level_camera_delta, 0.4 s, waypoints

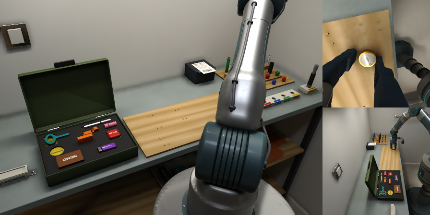R 329 685 933, 0 99 -10, -4 -10 -99, 50. Base. Camera 1572, 1 57 82, 100 -2 0

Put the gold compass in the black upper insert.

R500500500500500500491 B500500500
